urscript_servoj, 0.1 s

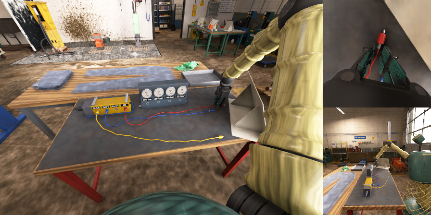R joints 140 34 -21 91 -20 -38 77, 663 -702 29, 0 -7 -100, -99 17 -1, 22. Torso joints 562. Base. Head -20 41. Camera 130 -30 616, 71 -26 -65, -34 -94 0
servoj([2.4354, 0.5922, -0.3744, 1.5854, -0.3537, -0.6681, 1.3388])
rq_move(206)
set_torso([0.562])
set_base([0.000, 0.000, 0.0000])
set_head([-0.3456, 0.7080])

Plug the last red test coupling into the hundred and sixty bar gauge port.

servoj([2.4229, 0.5953, -0.3708, 1.5851, -0.3519, -0.6539, 1.3381])
set_base([0.000, 0.000, 0.0003])
